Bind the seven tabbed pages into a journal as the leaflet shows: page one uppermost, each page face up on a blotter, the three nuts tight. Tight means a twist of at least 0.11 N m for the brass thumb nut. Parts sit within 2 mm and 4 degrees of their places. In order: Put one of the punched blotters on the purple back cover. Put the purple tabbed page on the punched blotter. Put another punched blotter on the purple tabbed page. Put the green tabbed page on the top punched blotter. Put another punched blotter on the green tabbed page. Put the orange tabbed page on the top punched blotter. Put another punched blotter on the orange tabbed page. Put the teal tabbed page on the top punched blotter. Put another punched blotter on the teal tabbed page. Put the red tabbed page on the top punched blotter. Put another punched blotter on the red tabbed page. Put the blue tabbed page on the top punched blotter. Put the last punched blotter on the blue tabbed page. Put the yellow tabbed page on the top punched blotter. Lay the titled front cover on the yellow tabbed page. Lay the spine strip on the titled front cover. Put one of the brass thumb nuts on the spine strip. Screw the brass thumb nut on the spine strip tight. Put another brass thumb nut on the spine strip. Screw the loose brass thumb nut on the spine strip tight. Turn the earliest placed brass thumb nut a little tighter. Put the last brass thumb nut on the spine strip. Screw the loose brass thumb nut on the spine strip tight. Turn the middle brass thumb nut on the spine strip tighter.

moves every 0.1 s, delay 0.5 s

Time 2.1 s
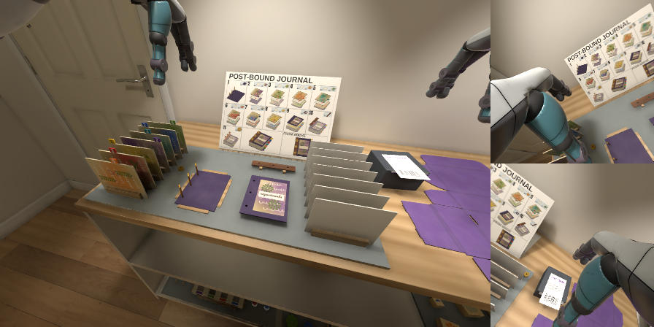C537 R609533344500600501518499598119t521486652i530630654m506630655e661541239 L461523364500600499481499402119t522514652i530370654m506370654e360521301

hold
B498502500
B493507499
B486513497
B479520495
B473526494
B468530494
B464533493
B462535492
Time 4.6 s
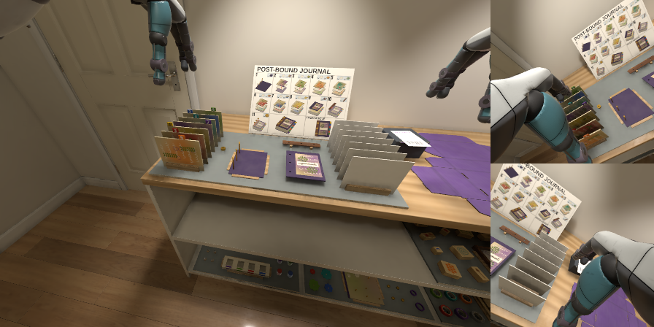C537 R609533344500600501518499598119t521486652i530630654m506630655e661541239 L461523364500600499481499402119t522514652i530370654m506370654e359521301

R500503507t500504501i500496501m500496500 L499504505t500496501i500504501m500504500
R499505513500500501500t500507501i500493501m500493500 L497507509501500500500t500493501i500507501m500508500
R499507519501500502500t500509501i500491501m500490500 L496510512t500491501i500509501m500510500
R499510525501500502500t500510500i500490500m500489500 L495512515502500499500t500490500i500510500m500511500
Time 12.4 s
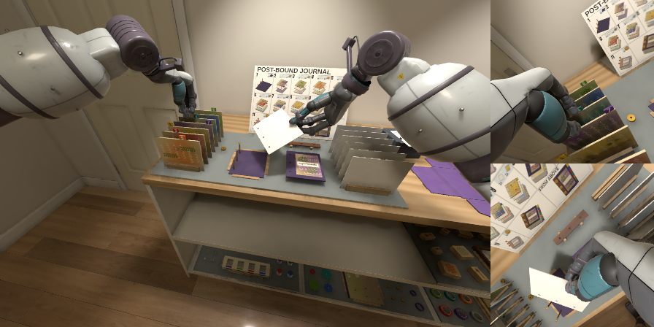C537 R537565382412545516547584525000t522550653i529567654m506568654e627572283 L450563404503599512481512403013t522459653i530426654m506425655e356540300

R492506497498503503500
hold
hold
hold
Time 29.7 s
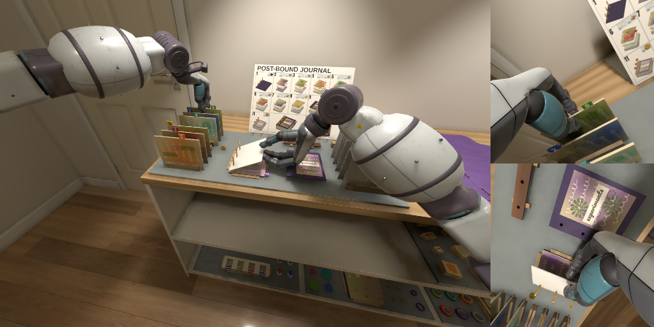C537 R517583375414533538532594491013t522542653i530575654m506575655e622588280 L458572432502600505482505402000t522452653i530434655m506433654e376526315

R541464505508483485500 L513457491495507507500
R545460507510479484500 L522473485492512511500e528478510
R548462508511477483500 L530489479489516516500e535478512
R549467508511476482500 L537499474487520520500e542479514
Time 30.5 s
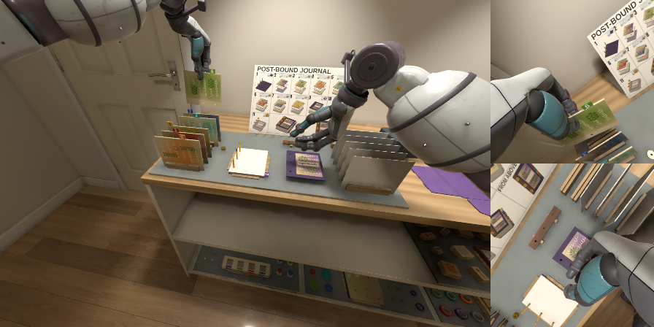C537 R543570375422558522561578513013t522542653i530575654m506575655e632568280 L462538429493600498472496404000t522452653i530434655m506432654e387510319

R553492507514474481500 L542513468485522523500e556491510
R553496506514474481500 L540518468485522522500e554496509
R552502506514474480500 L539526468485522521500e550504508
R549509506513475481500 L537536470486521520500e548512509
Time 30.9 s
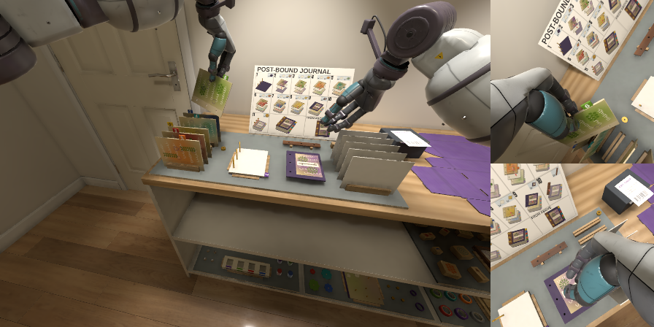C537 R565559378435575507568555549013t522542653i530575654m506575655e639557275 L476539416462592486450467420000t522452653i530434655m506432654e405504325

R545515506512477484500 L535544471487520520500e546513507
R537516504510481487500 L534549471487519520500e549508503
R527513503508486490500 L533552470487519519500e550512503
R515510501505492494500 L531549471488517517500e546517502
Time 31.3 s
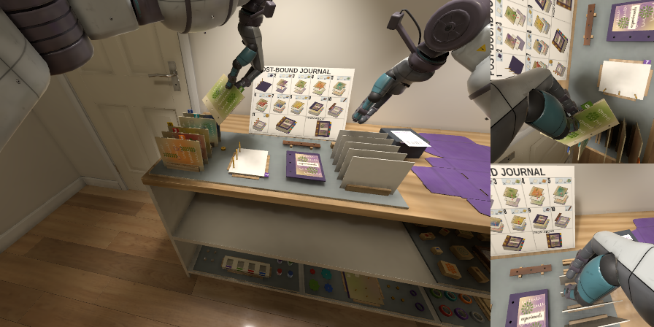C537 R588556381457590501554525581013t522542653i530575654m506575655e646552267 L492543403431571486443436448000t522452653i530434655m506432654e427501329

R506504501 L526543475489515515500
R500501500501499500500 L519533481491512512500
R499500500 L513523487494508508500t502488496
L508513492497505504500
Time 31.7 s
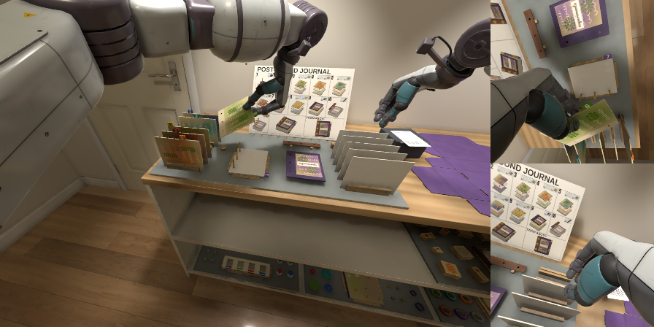C537 R608561383479598506527500596013t522542653i530575654m506575655e652553256 L506559391412547499455413479000t522452653i530434655m506432654e446504332

L503505496
hold
hold
hold
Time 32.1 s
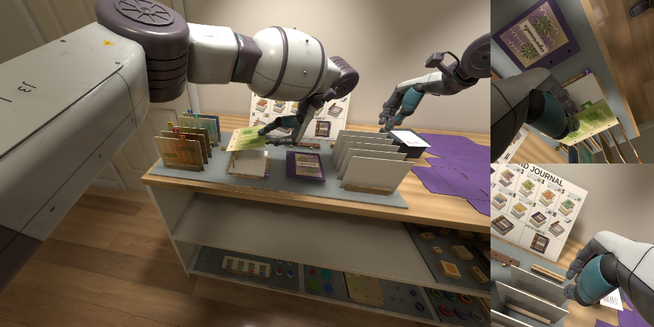C537 R612563384484598509519494598013t522542653i530575654m506575655e654555253 L516576381405526514473404502000t522452653i530434655m506432654e463512333

R497502501 L498504501502499495500
R492503502 L495507501503499490500
R485505503 L494508501502500492500
R481507503 L496507501
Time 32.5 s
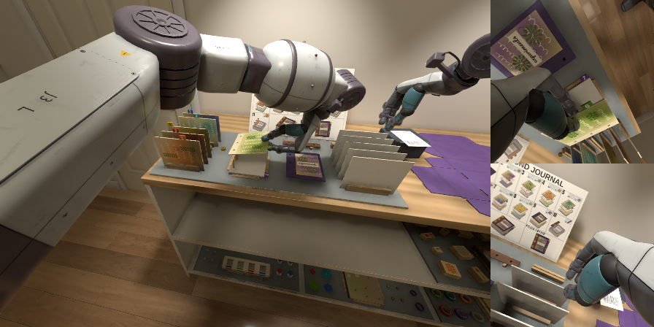C537 R612563384484598509519494598013t522542653i530575654m506575655e654555253 L518579379404523518477403505000t522452653i530434655m506432654e466514333

R482510503 L500506501e501500500
R486512503 L501504501
R490512502 L501503500
R494513501 L500503500
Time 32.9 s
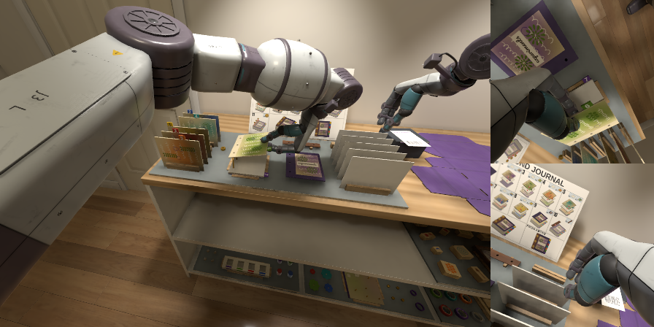C537 R611564384483598509519494598013t522542653i530575654m506575655e653555254 L517581379406529518471404503000t522452653i530434655m506432654e461514333

R498512500 L500502500
R500511500 L500502499
R501507500 L500504499
R500504500 L499504500
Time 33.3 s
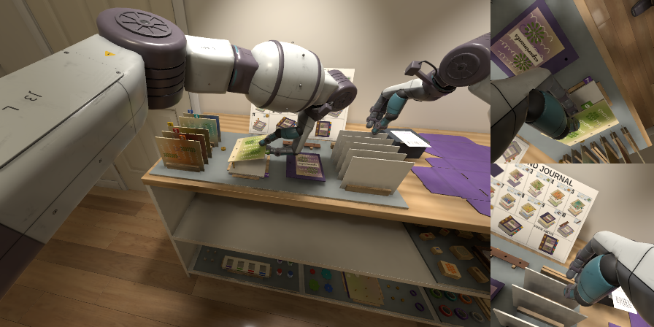C537 R604568386484598509519494598013t522542653i530575654m506575655e652557256 L517584380407532518468405502000t522452653i530434655m506432654e460515334

R500502500 L499503501
hold
hold
hold
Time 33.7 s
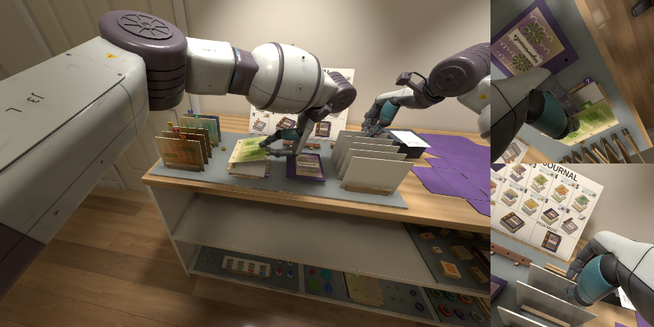C537 R602573386484598509519494598013t522542653i530575654m506575655e652559256 L517585380407532518468405502000t522452653i530434655m506432654e460516334

Rt500503500i500497500m500496500 Lt501494498i499505498m500502499
Rt500505500i500496500m500495500 Lt501500500i500501500m500501500
Ri500496500m500495500 Lt500501500i500499500m500499500
Rt499505500i500495500m500495500
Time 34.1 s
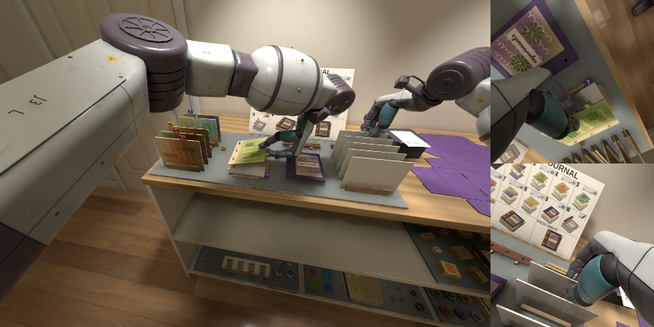C537 R602574386483598509519494598013t522542653i530575654m506575655e652560255 L517586380407532518468405502000t522452653i530434655m506432654e460516334

Rt499504500i500495500m500495500 L501500499t500500499i500499500m500498500
Rt500504500i500495500m500495500 Lt500501500i500499500m500498500
Rt500502499i500499499m500499499 Lt500505500i500494500m500495500
Rt501507497i500497498m500498498 Li500491499
Rt501512495i500495497m500497497 Li500494499
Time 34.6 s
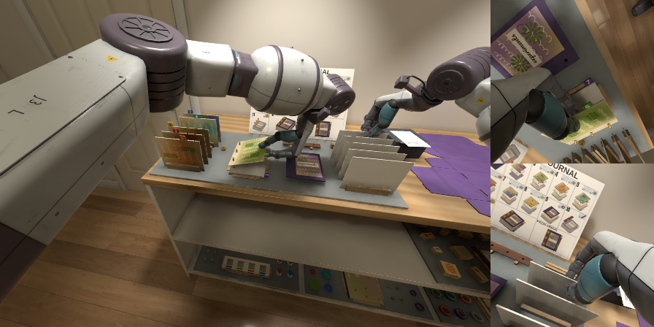C537 R602574386483598509519494598005t522546653i530571654m506570655e652560255 L517586380407532518468405502001t522454653i530433655m506432654e460516334

Rt501513496i500493498m500496498 Lt500501500
R500498500 L501500500500500499500i500501500
R500494500t501511497 L503499500500500498500
R500487500t501511496m500495498 L508499499500500497500
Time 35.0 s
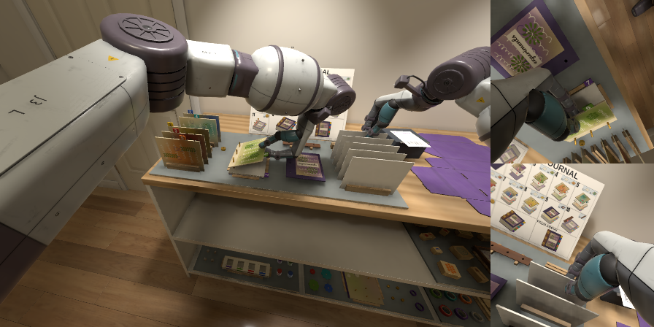C537 R602574386483598509519494598000t521547654i530567655m506567655e652560256 L517586379407532518468405502005t522455653i530431655m506429654e460516334

R500477499499500500500 L513499498499500495500
R500465499 L516498497499499493500
R500453500 L516496496499499491500
R498445500e497487507 L511489496500497490500e492493500
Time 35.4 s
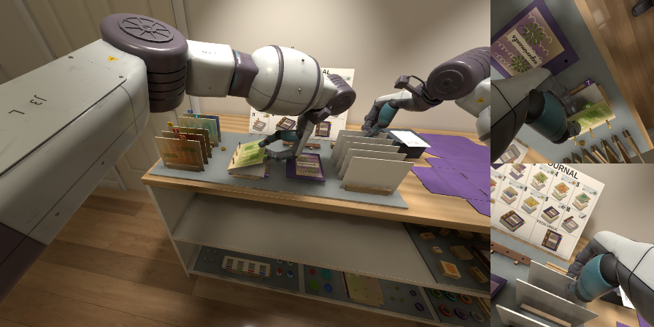C537 R602574386483598509519494598000t521549653i530567654m506567654e652560255 L517586379407532518468405502013t522459653i530425654m506426654e460516334

R497442500499501501500e493474516 L502479497502495489500e480486499
R490449499497504504500 L490468498505491487500t499500500e465481499
R482458499495508507500 L476461499508487485500e447477497
R471477498491513512500 L463460499510483483500e432477494
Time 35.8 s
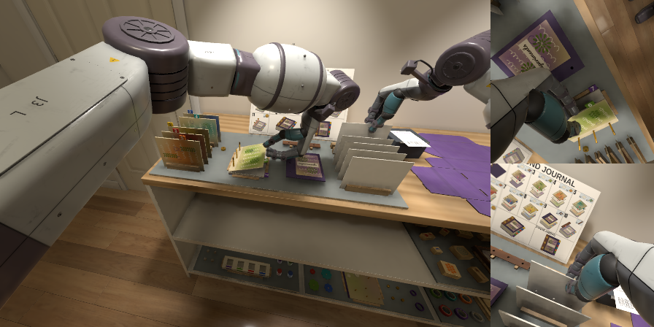C537 R602565386483598508519495598000t521549653i530567654m506567654e651556258 L522586379409539517461408503013t522459653i530426654m506426654e460517334

R462493497488518516500 L456465499511480481500e422482490
R455506496486520519500 L451473499512477480500e416488485
R452513495485522521500 L449479499513476479500e413496480
R451520494484523522500 L447483498513476478500e412501474
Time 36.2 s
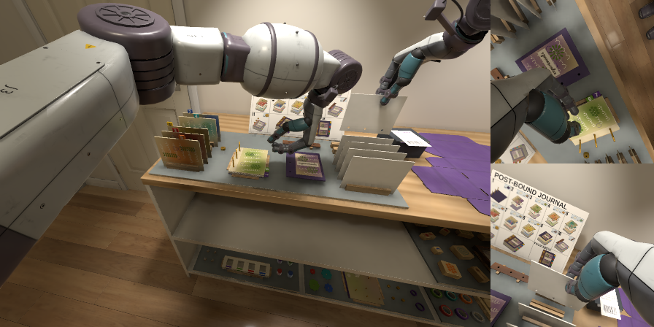C537 R601542385481598507521497598000t521549653i530567654m506567654e648545264 L524578377416552512447415497012t522459653i530426654m506426654e452512334

R450526494484523523500 L446485498514476478500e414505468
R450532494485522523500 L446485497514475478500e417511463
R451538493485522522500 L446487496513475478500e423515459
R450540492484522522500 L446490496513476478500e426520454
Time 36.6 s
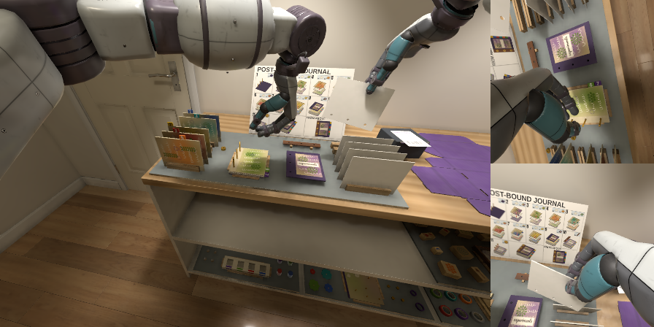C537 R585537383460592499542519589000t521549653i530567654m506567654e642543273 L508565376430572501432434467013t521459653i530426654m506426654e422504330

R450541492484523523500 L446496496514476478500e431527451
R449541492485523523500 L448505495514477479500e437531449
R449541491485523523500 L451514495512478480500e446531449
R452539491485521522500 L458518495511481483500
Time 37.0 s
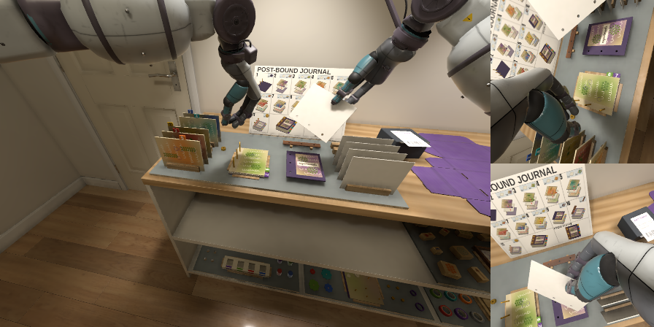C537 R563547381432573499556553564000t521549653i530567654m506567654e637552278 L487559375457590498434467432012t521459653i530426654m506426654e386506317

R456537492486519520500 L467519496509484487500
R464529494489516516500 L479515498506490492500
R474521495492511512500 L491508499502496496500
R486512497496507507500
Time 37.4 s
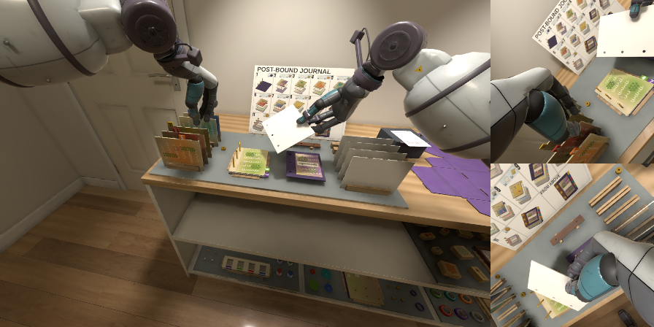C537 R541563378413548512550581531000t521549653i530567654m506567654e633568279 L466557374487599507457501410012t521459653i530426654m506426654e357516296

R494505499498503503500
R499501500 L501500500500500501500
L500500500
hold
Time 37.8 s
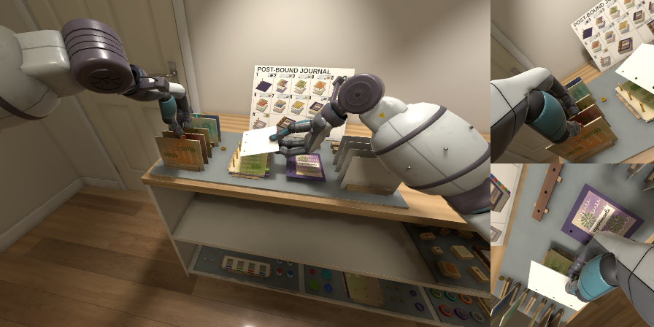C537 R522576375408527530529596502000t521549653i530567654m506567654e627584278 L452564373505598519481520404012t521459653i530426654m506426654e343527280

R497501500500500497500 L500501500
R490501501500501491500 L500502500
R488502502500502490500 L499506500
R493504501 L498509500
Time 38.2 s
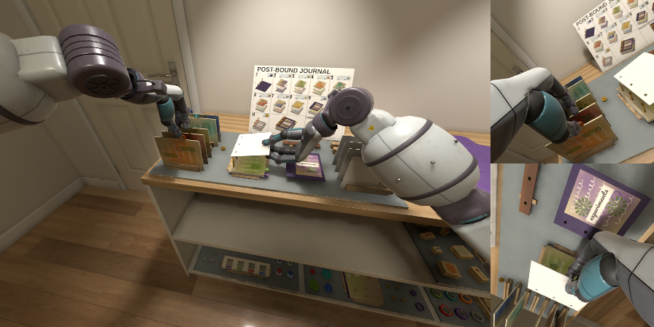C537 R518579375409522535522597497000t521549653i530567654m506567654e626588277 L452564373505598519482520404012t521459653i530426654m506426654e342528280

R499506500500501498500 L499512500
R501505500 L501514500
R501503500 L500515501
R500503501 L498513501
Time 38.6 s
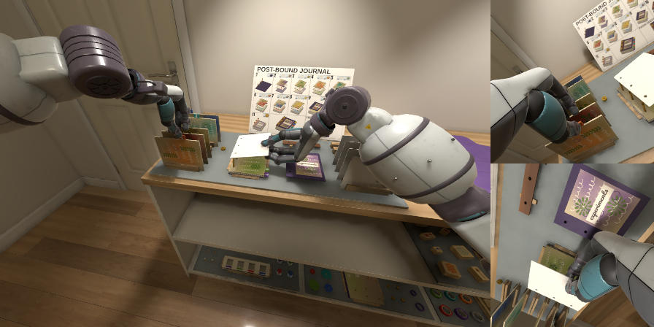C537 R516580375410527535528596496000t521549653i530567654m506567654e624586279 L451565373505598519482520404012t521459653i530426654m506426654e342528280

R500503501i499493496m501496498 L498510500
R500503499 L500507500500500501500
R500503498 L500504500
R500504499
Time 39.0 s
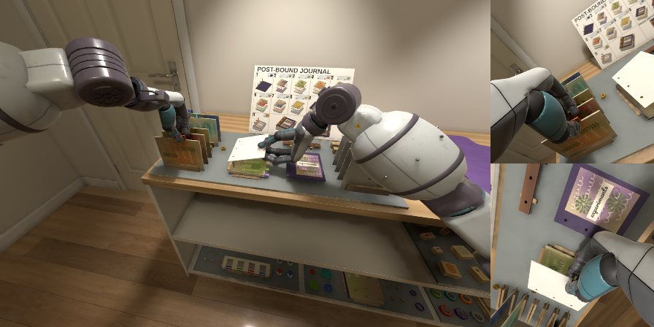C537 R515582375413532537533594496000t521549653i530567654m506567654e623585281 L451569373505598519482520404012t521459653i530426654m506426654e342529280

R500504501 L500500500
hold
hold
hold
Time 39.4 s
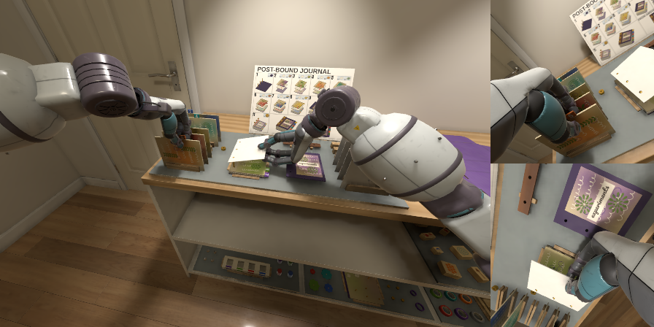C537 R515583375413532537533594496000t521549653i529567654m506567654e623586281 L451574373504598519482520404012t521459653i530426654m506426654e342531279

Rt500505498i500496499m500498499 Lt500497500i499502500m500503500
Rt500501500i500499500m500499500 Lt500496500i499504500m500505500
Rt500499500i500501500m500501500 Lt500496500
Lt500496500i500504500m500505500
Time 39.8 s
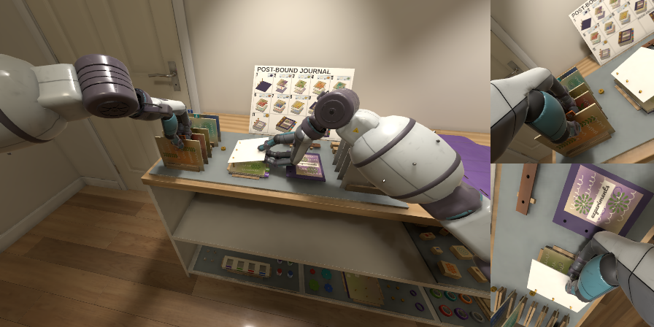C537 R515585375412532537533594496000t522550653i529568653m506567654e623586280 L451574373504598519481520404012t521459653i530426654m506426654e342531280

Rt500499500i500501500m500502500 Lt500496500i500504500m500505500
Ri500501500 Li500504500m500505500
Rt500496500i500504500m500504500 Lt500501500i500504500m500500499
Lt500497499i500501499m500501499
R501500500m500503500 Lt501491497i500503498m500502498
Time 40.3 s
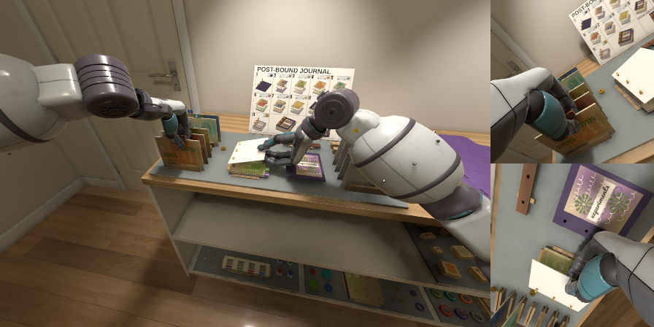C537 R515585375413532537533594496000t521548653i529569654m506568654e623586280 L451574373504598519481520404005t521455653i529429654m506430654e342531280

Rm500502500 Lt502486495i500505497m500504498
R502500499500500499500i500499500 L500498500i500506498m500505498
R504500499500500498500 L500495500t501489496
R508499498500500497500 L500488500t501489497m501505498
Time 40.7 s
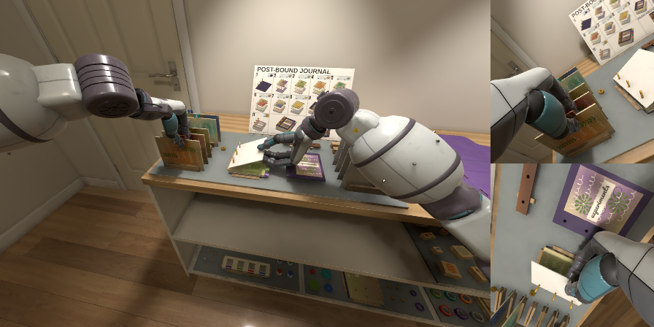C537 R515585375413532537533594496005t521546653i529571654m506571654e623586280 L451574373504598519481520404001t521455653i529433655m506433655e342531280

R512498498499500495500i500499500 L500479500i500506498e500491499
R517497497499499493500 L500468500e501488500
R521496496499498491500 L500457500e504484502
R526492497500496489500t500499500m500501500 L501450499
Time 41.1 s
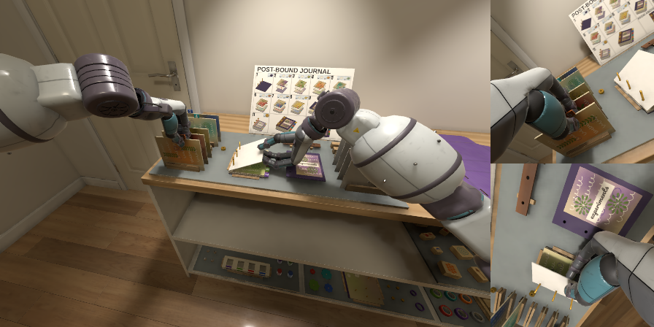C537 R515585375413532537533594496009t521544653i529573654m506573654e623586280 L451574373504598519481520404000t522452652i530433654m505433654e342531280

R531483499502493488500i500502500 L503444500499501501500
R536473500505488486500t500498500 L507448501497503504500e512486516
R541465501508483485500 L513459501495506507500
R546461502510480484500i501501501 L523474502492511512500
